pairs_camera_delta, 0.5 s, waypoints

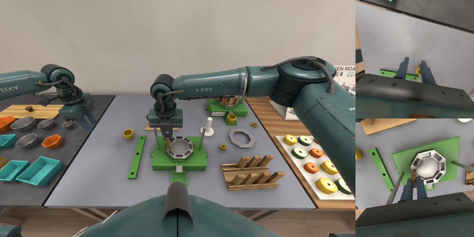R -39 69 493, 0 73 68, 100 1 0, 11. L -355 27 521, 0 73 68, 1 -68 73, 31. Base. Head 0 43. Camera 526, 0 -73 -68

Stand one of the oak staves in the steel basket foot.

R: position x=+0 y=+4 z=+4 rotation rx=+0.2 ry=-0.5 rz=-0.3 grip=+13 | L: rotation rx=+0.1 ry=-0.5 rz=-0.3 | base forward=-1 left=+0 turn_left=+0.0 | head pan=-0.5 tilt=+0.0
